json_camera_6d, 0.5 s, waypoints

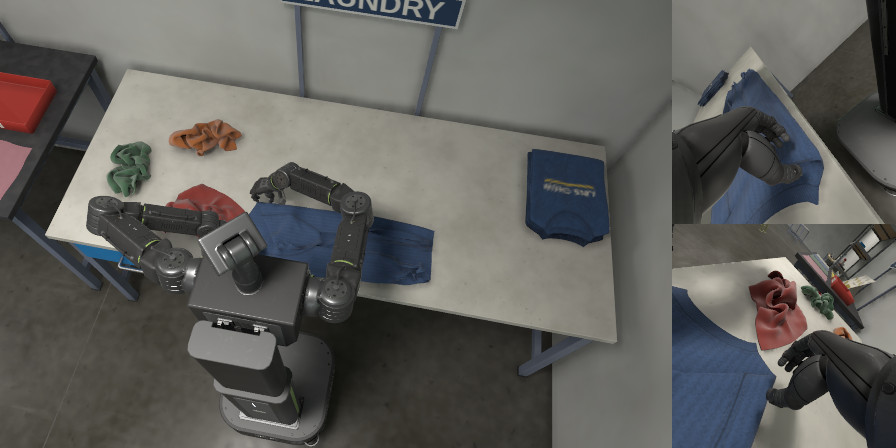R -256 -85 1825, -2 45 89, -98 -17 6, 33, tips 13 16 104, 18 62 105, 3 62 105, -10 63 102, -23 64 92. L -308 110 1742, -2 45 89, -98 -17 6, 34, tips 13 -16 105, 18 -62 105, 3 -62 105, -10 -63 102, -24 -64 92. Base. Camera 2467, 2 -45 -89
{"right": {"position": [-0.256, -0.085, 1.825], "rotation": [-0.184, 0.874, -0.451, -0.983, -0.174, 0.064], "gripper": 0.033, "thumb": [0.013, 0.016, 0.104], "index": [0.018, 0.062, 0.105], "middle": [0.003, 0.062, 0.105], "ring": [-0.010, 0.063, 0.102], "little": [-0.023, 0.064, 0.092]}, "left": {"position": [-0.308, 0.110, 1.742], "rotation": [-0.180, 0.875, -0.449, -0.983, -0.169, 0.064], "gripper": 0.034, "thumb": [0.013, -0.016, 0.105], "index": [0.018, -0.062, 0.105], "middle": [0.003, -0.062, 0.105], "ring": [-0.010, -0.063, 0.102], "little": [-0.024, -0.064, 0.092]}, "base": [0.000, 0.000, 0.000]}

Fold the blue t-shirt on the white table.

{"right": {"position": [-0.268, -0.059, 1.875], "rotation": [-0.185, 0.874, -0.449, -0.983, -0.175, 0.064], "gripper": 0.033, "thumb": [0.012, 0.016, 0.105], "index": [0.018, 0.062, 0.105], "middle": [0.003, 0.063, 0.105], "ring": [-0.010, 0.063, 0.102], "little": [-0.023, 0.064, 0.092]}, "left": {"position": [-0.306, 0.129, 1.780], "rotation": [-0.180, 0.875, -0.449, -0.983, -0.169, 0.065], "gripper": 0.034, "thumb": [0.013, -0.016, 0.105], "index": [0.018, -0.062, 0.105], "middle": [0.003, -0.062, 0.105], "ring": [-0.010, -0.062, 0.102], "little": [-0.024, -0.064, 0.092]}, "base": [0.000, 0.000, 0.000]}
